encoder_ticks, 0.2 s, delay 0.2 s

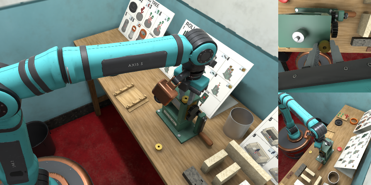R joints 24 7 85 0 87 151, 679 -269 222, 0 0 -100, 9 -100 0, 27. Camera 226 -553 800, 43 53 -73, 77 -64 0
2316,2131,3014,2048,3043,3769,27

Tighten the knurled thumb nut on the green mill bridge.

2316,2132,3013,2048,3044,3875,0
